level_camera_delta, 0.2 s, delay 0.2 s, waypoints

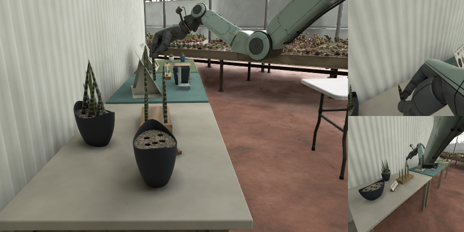R -90 121 1330, -51 79 -34, -61 -6 79, 0, tips 19 43 148, 22 65 150, 8 54 76, -14 52 67. Base. Camera 437, -1 29 96, 100 2 0

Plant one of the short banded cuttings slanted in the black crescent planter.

R478483454505483498500t501511497i502489496m500500500r500500500 B500500500
